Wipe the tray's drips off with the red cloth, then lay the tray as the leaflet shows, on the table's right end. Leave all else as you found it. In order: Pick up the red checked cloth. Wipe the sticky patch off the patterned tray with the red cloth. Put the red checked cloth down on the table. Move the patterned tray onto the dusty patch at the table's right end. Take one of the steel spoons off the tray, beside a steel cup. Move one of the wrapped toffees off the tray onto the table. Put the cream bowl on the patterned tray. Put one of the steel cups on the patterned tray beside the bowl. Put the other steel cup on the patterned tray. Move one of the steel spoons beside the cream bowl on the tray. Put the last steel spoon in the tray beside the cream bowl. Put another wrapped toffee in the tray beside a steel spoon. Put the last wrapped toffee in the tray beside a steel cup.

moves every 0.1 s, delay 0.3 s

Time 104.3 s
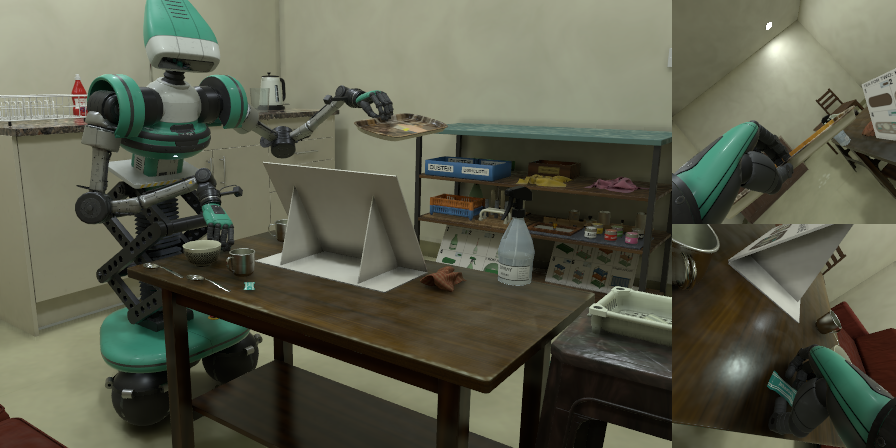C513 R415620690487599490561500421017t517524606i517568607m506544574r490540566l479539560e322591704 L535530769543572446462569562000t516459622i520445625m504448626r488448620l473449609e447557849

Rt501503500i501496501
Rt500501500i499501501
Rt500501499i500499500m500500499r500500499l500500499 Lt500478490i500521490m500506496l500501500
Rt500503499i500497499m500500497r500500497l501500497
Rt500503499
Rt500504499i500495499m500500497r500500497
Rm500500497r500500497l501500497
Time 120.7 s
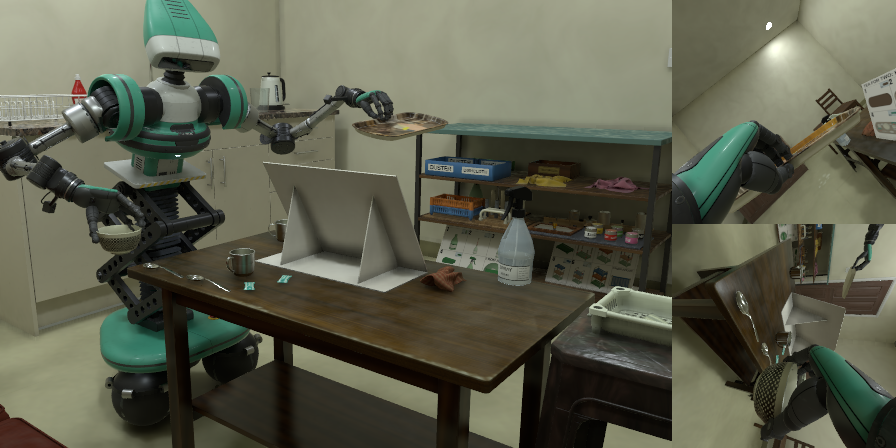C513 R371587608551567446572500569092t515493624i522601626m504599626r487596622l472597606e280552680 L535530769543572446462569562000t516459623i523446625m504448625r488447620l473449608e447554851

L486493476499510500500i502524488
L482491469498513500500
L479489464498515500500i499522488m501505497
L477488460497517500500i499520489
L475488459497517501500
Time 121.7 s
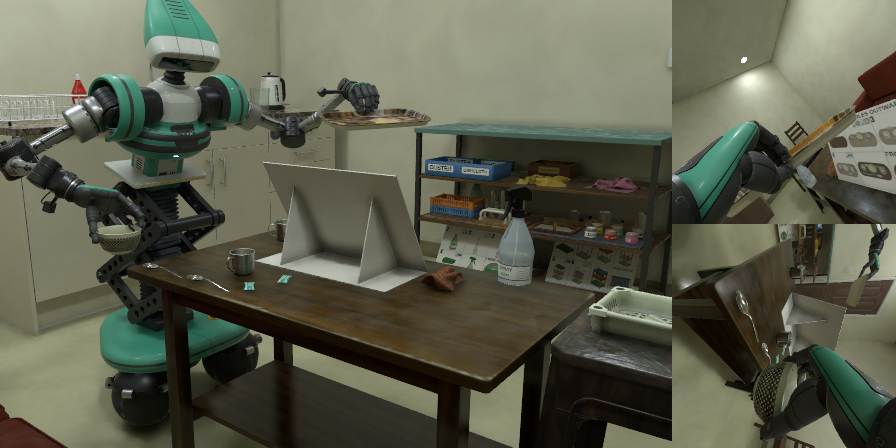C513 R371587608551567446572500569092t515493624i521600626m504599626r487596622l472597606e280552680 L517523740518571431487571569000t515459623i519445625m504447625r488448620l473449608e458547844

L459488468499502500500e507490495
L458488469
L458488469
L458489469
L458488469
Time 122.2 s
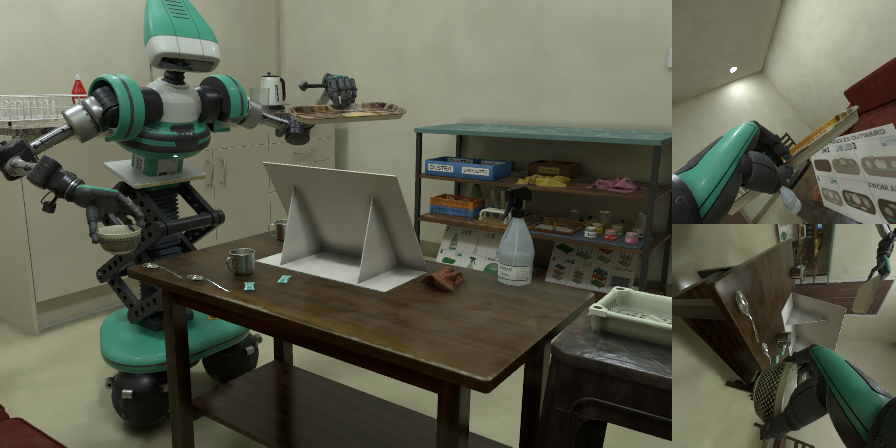C513 R371587608551567446572500569092t515493624i521600626m504599626r487596622l472597606e280552680 L498518722512570430492571570000t515459623i522445625m503447625r488447620l473449608e462544839

L458488470
L458488470499501500500
L458489470
Rt500527503i499486502 L458488469
L459488469
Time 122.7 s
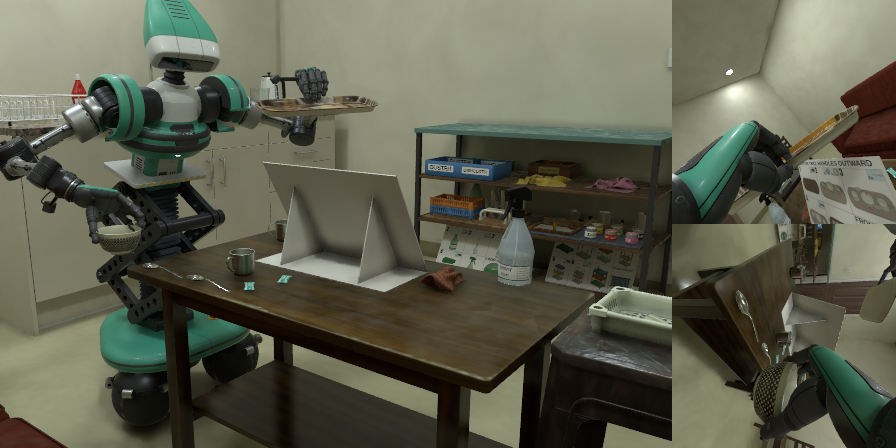C513 R371587608551567446572500569092t515493624i521600626m504599626r487596622l472597606e280552680 L477512706512570430493571570000t515459623i522445625m503447625r488447620l473449608e468544829

L458488470
L458489470499501500500
L459490471
L460493473499501499500
L460498477499502499500
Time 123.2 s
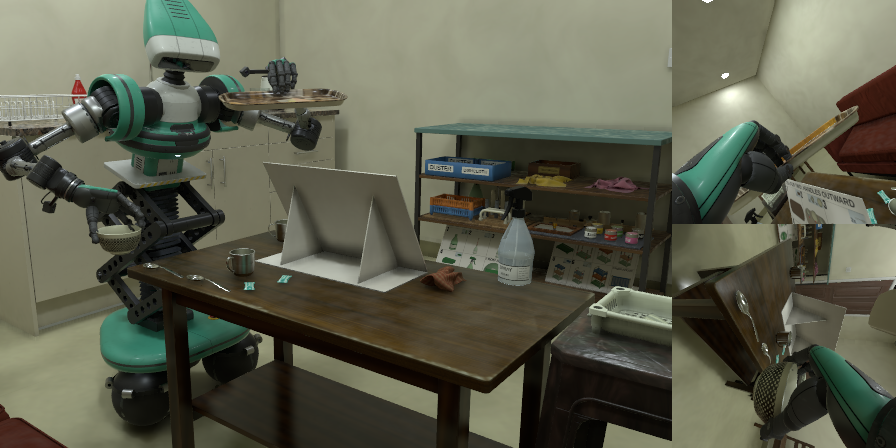C513 R371587608551567446572500569092t515493624i522601626m504599626r487596622l472597606e280552680 L456507691511570430493571570000t515459623i522445625m503448625r488447620l473449608e472545805

L460505482499504500500t502477489
L462513488499506500500
L464522495499508500500
L465529501499510500500
L465534505500511500500e494521509
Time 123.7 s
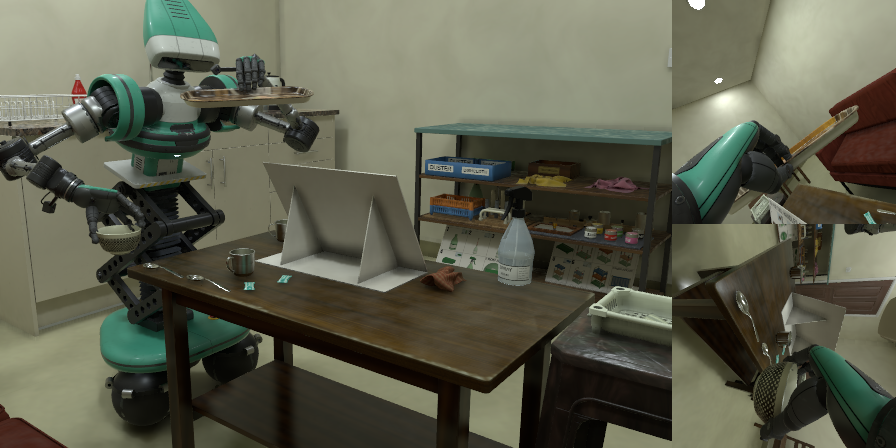C513 R371587608551567446572500569092t515493624i522601626m504599626r487596622l472597606e280552680 L435507678508570429496572570000t516459623i522445625m503447625r488447620l473449608e469544784

L466537506500511500500e494521512
L466538506500511500500e492522513
L466538506499511500500e490522514
L466538507499511500500
L466538507500511500500
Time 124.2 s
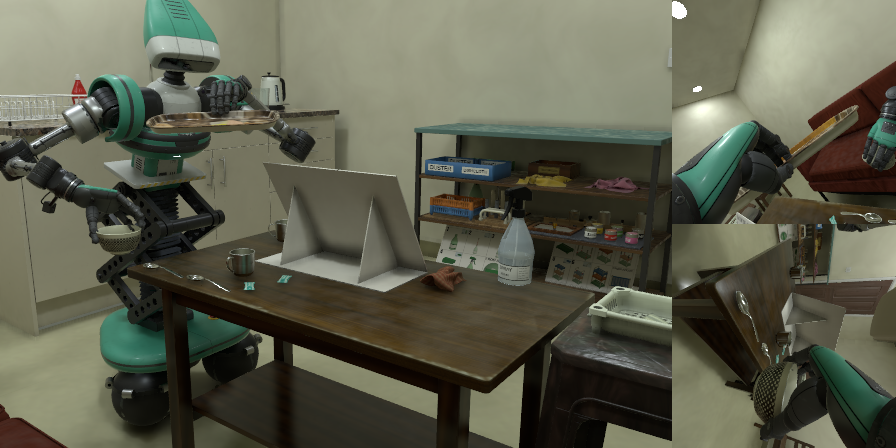C513 R371587608551567446572500569092t515493624i522601626m504599626r487596622l472597606e280552680 L417523679496570429508572569000t516459623i522445625m503447625r488448620l473449608e466554785

L466538506500512500500
L466537506500511500500
L470537506500509500500
L474535506
L481534506
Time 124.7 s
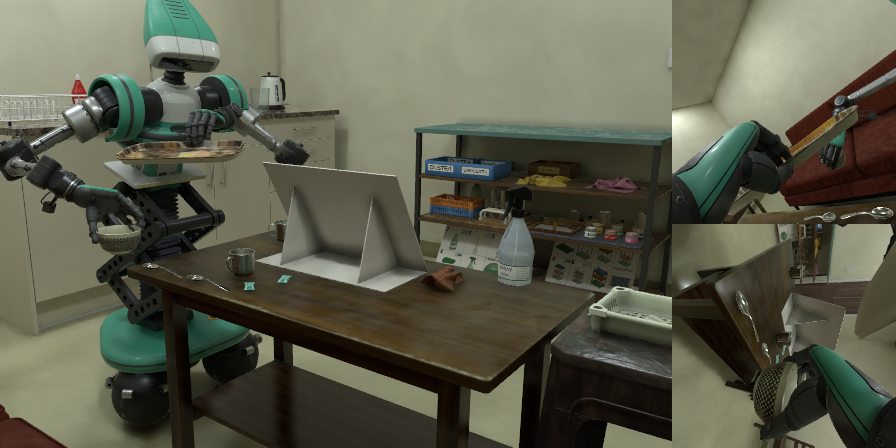C513 R371587608551567446572500569092t515493624i522601626m504599626r487596622l472597606e280552680 L399543682482570431522572566000t516459623i522445625m503447625r488447620l473449608e460564791

L488532506499496501500
L496530506500490501500
L502527506500486500500
L506526506499482500500
L509526505499480500500
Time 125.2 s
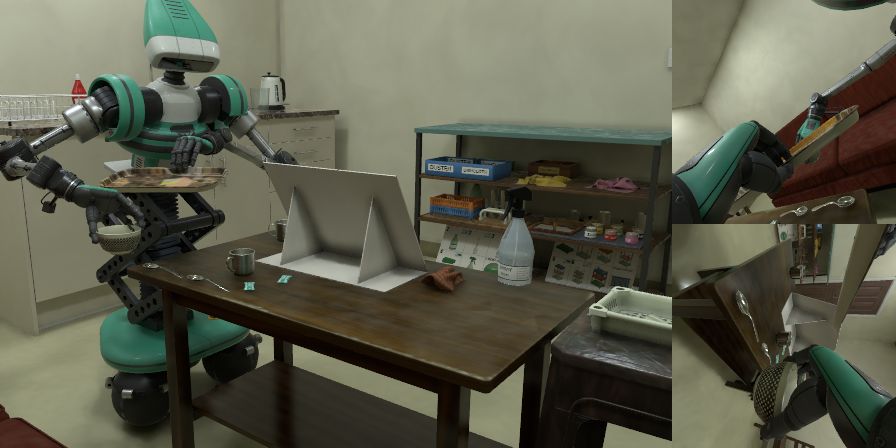C513 R371587608551567446572500569092t515493624i522601626m504599626r487596622l472597606e280552680 L389561685480570431523572566000t516459623i522445625m503447625r488447620l473449608e451575797

L510526505500480500500e450520524
L511525505500480499500e451515522
L511525504499479499500e448512520
L510525504499479500500
Rt499526503m500493501 L510525504499479500500
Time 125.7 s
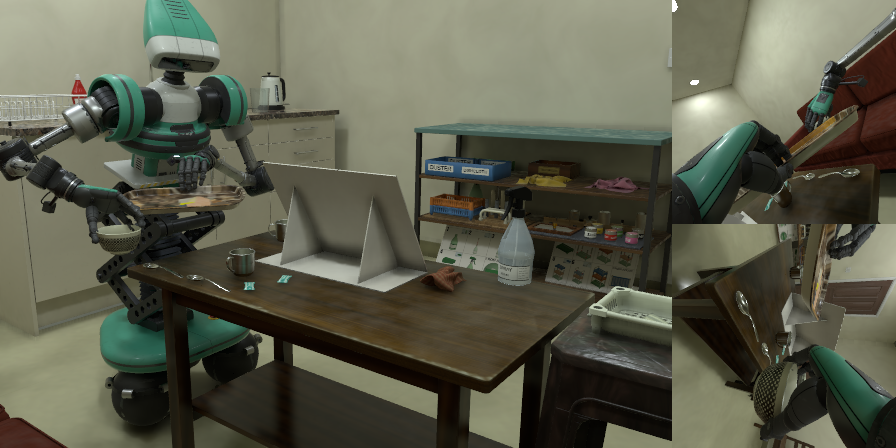C513 R371587608551567446572500569092t515493624i522601626m504599626r487596622l472597606e280552680 L394574687502570428501572570000t516459623i522445625m503447625r488447620l473449608e429588810

L510526504500480499500e454500509
L510525504500480499500e467499503
L510522503499481499500
L508518503499484500500
L507514502499488500500e494501493
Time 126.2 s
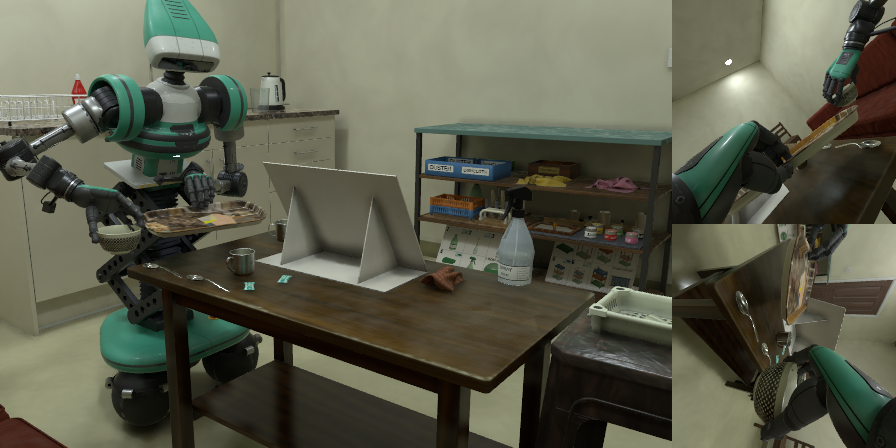C513 R371587608551567446572500569092t514493624i522601626m504599626r487596622l472597606e280552680 L400588689527570434477571566000t516459623i522445625m503447625r488447620l473449608e403592818

L505510501500491499500e504502492
L504506501500494499500e507502493
L501502501
hold
Lt503477490
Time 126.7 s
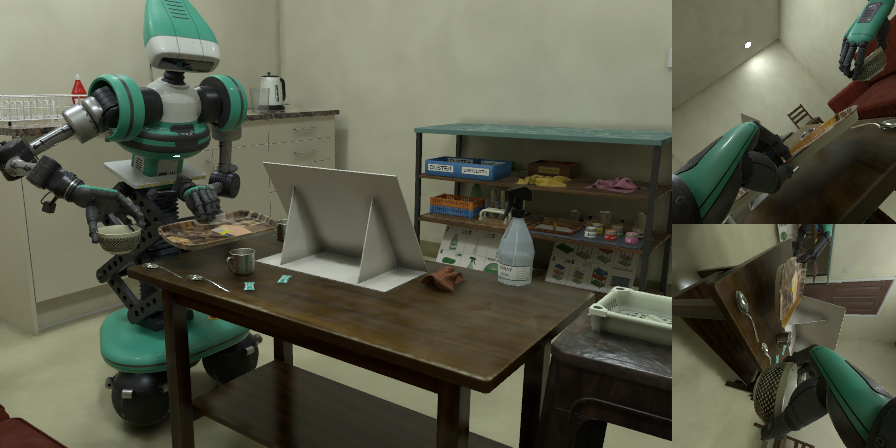C513 R371587608551567446572500569092t514493624i522601626m504599626r487596622l472597606e280552680 L404596691542570442463572559000t516459623i522445625m503447625r488447620l473449608e397592816

L500499500
Rt501526503 Le505500498
Le519502494
Le532502489
Le538501486
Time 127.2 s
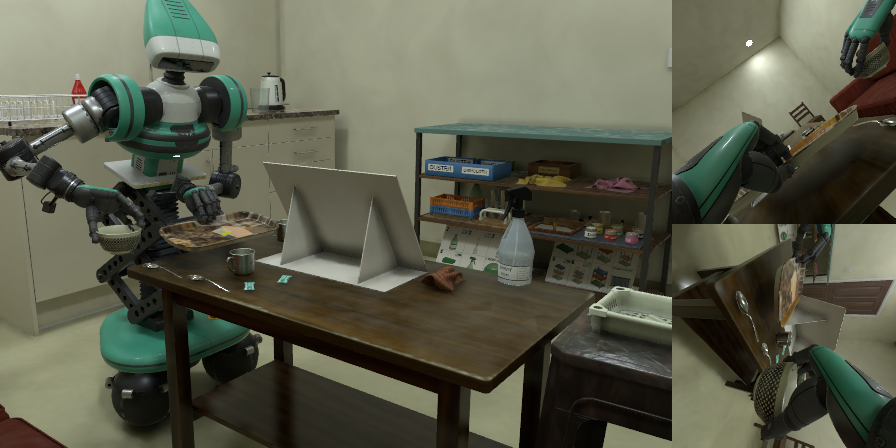C513 R371587608551567446572500569092t514493624i522601626m504599626r487596622l472597606e280552680 L404596691542570442462572558000t516459623i522445625m503448625r488447620l473449608e397592815

Le538498483
Le536497482
Le535495481
L501500500e532493480
L501502500500498500500e519495485
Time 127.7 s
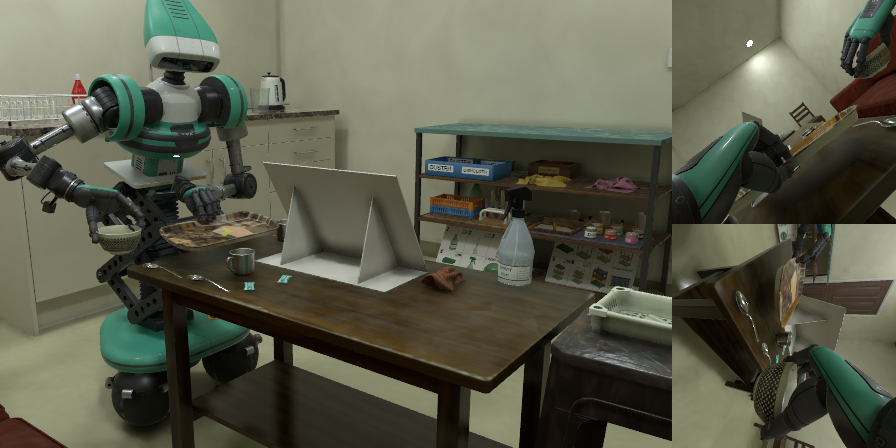C513 R371587608551567446572500569092t514493624i522600626m504599626r487596622l472597606e280552680 L404596691542569442462572558000t516459623i522445625m503448625r488448620l473449608e412592810

L500506500500497501500
L498510499501495502500
L498515498502494503500
L498518498503494505500e492502491
L500520499504495507500e495501492
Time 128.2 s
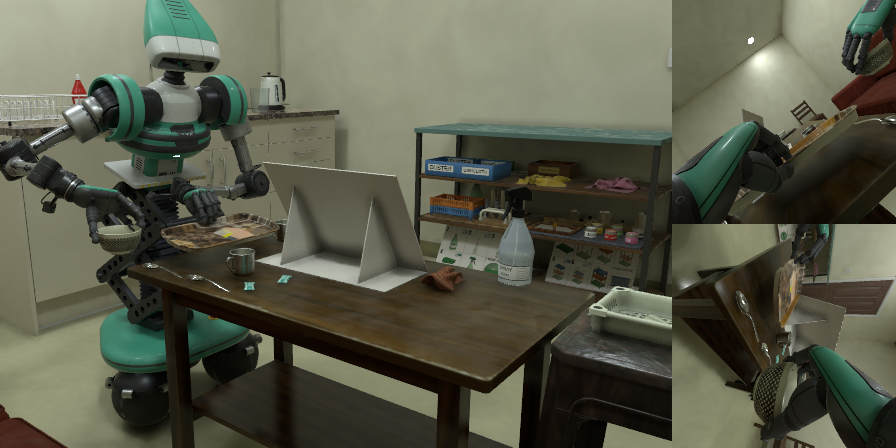C513 R371587608551567446572500569092t514493624i522600626m504599626r487596622l472597606e280552680 L404598691543570443459571557000t516459623i522445625m503448625r488448620l473449608e424590802

L501518499506497508500e495501495
L501518499507498509500e494501499
L500515499507499509500e496500499
Rt502526503i498486502 L500514499507500508500
L501511500507500507500
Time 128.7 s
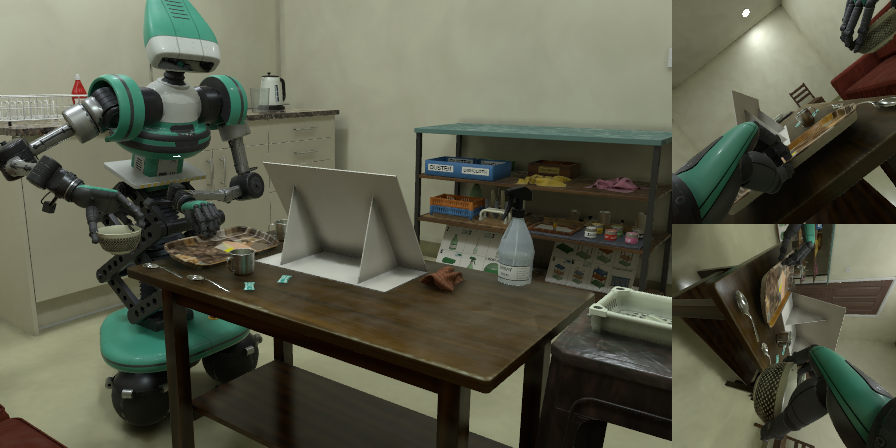C513 R371587608551567446572500569092t514493624i522600626m504599626r487596622l472597606e280552680 L404608690539579453447561559000t516459623i522445625m503448625r488448619l473449608e419591799

L501509500506500507500t502480491i498516492m501504498r500502499
L501506500504500505500t501492497i499506498m500502499r500501500
L501503500502500503500t500499499i500499500m500499500r500499500
L500503501502500502500t500501500i501498500m500499500r500498500l500498500
Lt500501500i501498500m500498500r500497500l500497500
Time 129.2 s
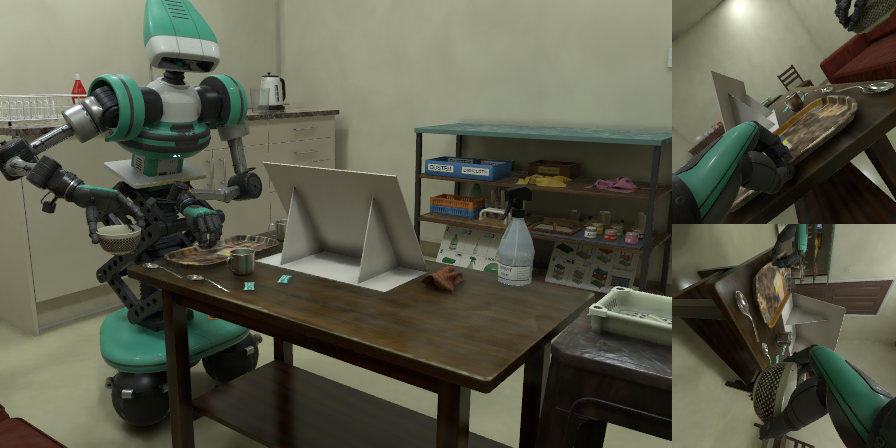C513 R371587608551567446572500569092t516493624i521600626m504598626r487596622l472597606e280552680 L404614690529588462440547564000t516461624i521446624m504448625r488449619l473449608e418591799

Rt499526503 Lt500503501i500498500m500498500r500497500l500497500
L500502500t500507501i500496500m500494500r500494501l499494500
Lt499510501i499494500m500492499r500494502l499493501
Lt499512502r500494502l499492501
Lt498513502i499498500m500497500l500494501
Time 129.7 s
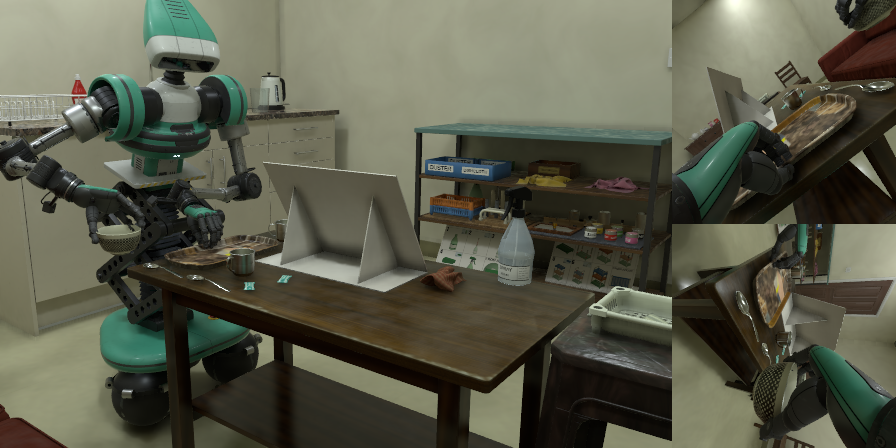C513 R371587608551567446572500569092t516493624i521600626m504598626r487596622l472597606e280552680 L404615690527589464439545565002t516460623i522442625m503444626r488446619l473446608e417591799

Lt498514503i500501501m501500501
Lt498515503r499499500
L499499502t498515503l500499500
L498496503t498516504
L498489504
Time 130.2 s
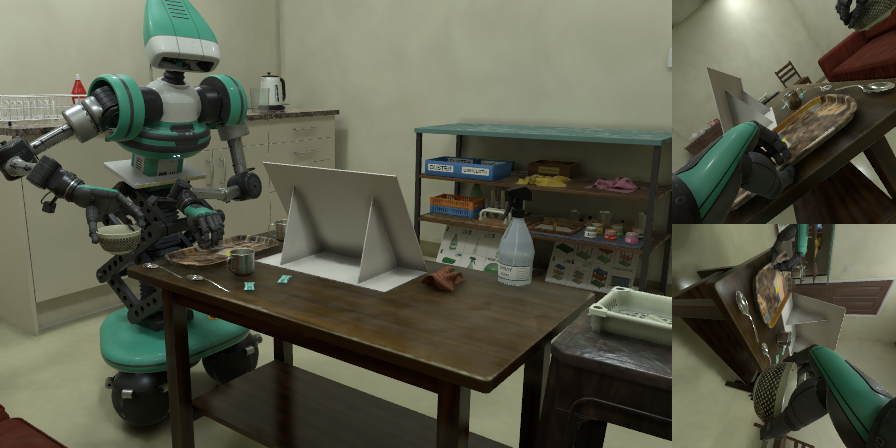C513 R371587608551567446572500569092t515493624i521600626m504598626r487596622l472597606e280552680 L404615690526589464438545565011t516463622i521437625m504437625r488439621l472436609e417591799

L499481503t499511502
L501474500t500502501r500499501
L502473498t501492499e503499492
Rt498526503i500487502 L503478497t501490499
R500500500 L503484498t501491498
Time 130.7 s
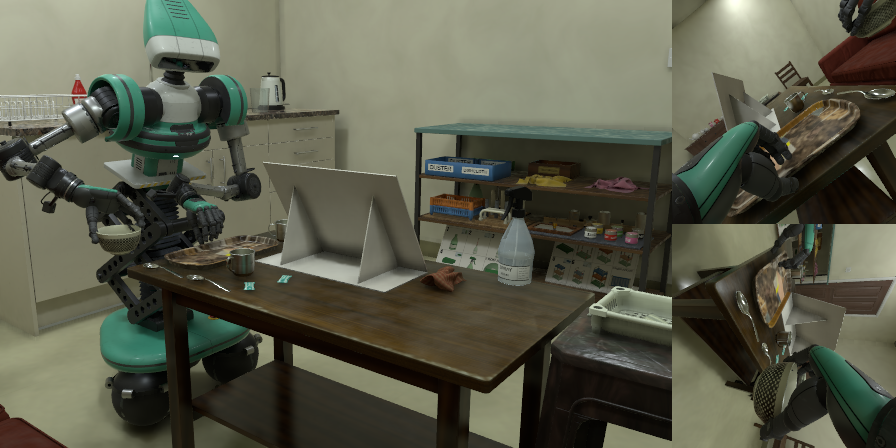C513 R371587608551567446572500569092t515493624i521600626m504598626r487596622l472597606e280552680 L403609691526589464439544565026t514479626i521438626m504438626r487438621l472436609e417591799

L502491498
hold
hold
hold
Rt501526503
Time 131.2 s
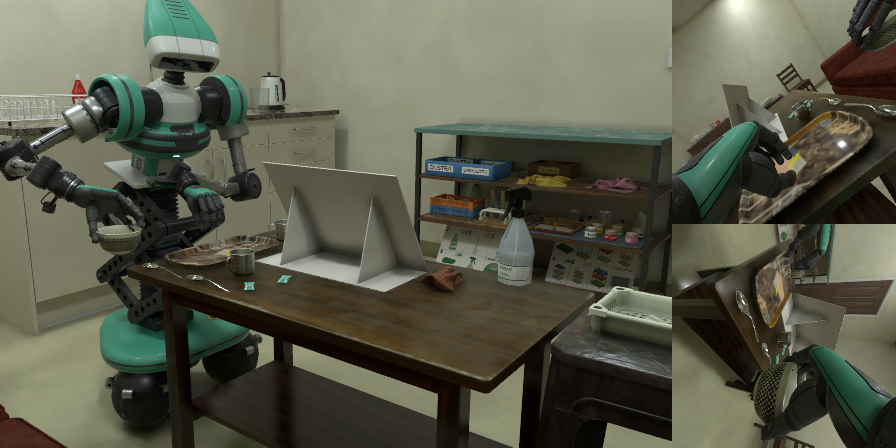C513 R371587608551567446572500569092t513493624i522600626m504599626r487596622l472597606e280552680 L405600690526589464439545565015t515468624i521438626m504438626r487437622l472436609e418591796

Lt500504501i500494501m500498500r500501499
Lt499516503i501481503m500488502r501508495l501504498
Lt499532501i502468501m501474502r502520476l505518488
Rt502526503i498487502 L500499501t500538498i502467498m502463500r503523456l507525472
Lt501529496i501475496m502472499r502512454l505520461
Li501486497m501480498r500502470l502508466
L500500500m500491498r500498488
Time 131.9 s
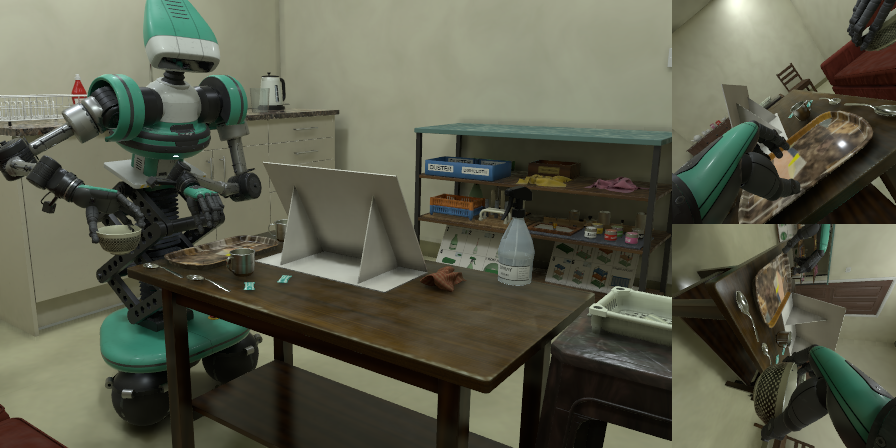C513 R371587608551567446572500569091t514493624i522600626m504599626r487596622l472597606e280552680 L405600690527589464439545565058t514490627i523414628m505420628r489453607l476448602e418591796

Ll500498493
Lt500501500r500500498l500499497
Lr500500499l500499497
Ll500500498
Lt500493501i500503501m500503500l500500498
L504499502502500499500t500490501i500505501m500508500
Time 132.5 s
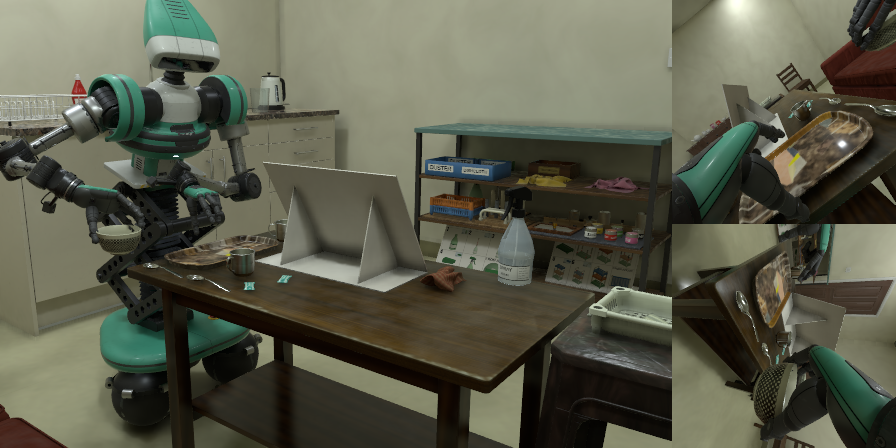C513 R371587608551567446572500569091t515493624i521599626m504598627r487596622l472597606e280552680 L405600690527589464439545565096t515512623i524395624m506393625r490460567l479461562e418591796

L509498504505501498500t500492501i500505501m500506500
L516497507509502496500t500496500m500505500
L523496510512502493500m500505500
L532495513517502491500i500497498
L539494516521503490500i500496498e522493495
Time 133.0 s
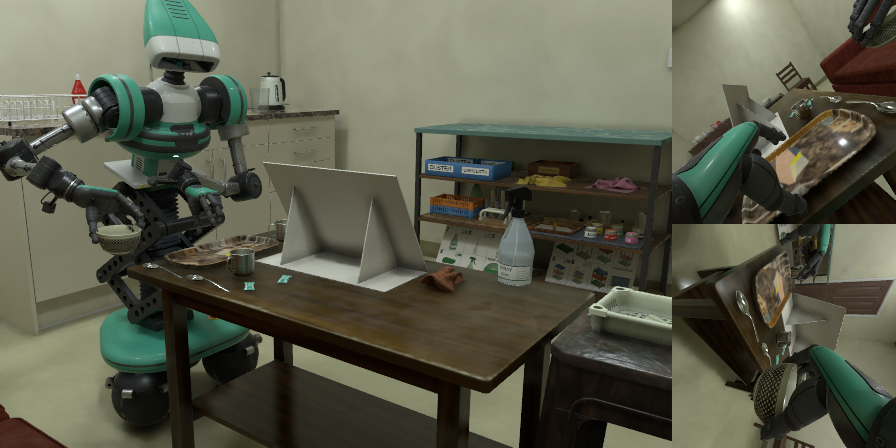C513 R371587608551567446572500569091t515493624i521599626m504598627r487596622l472597606e280552680 L406600690528590467439543567088t515503624i524402627m506400625r490460566l478461559e418591796

L544493518524503489500i500496498e526491494
L546493519525503488500t500498501i500492498
L545494519525503488500t500493501i500494498m500503500r500500499l501500499
L542495519523503488500t499500500i501497498m501500500r500499500l501500500
L537495516520503490500m500499500r500499500
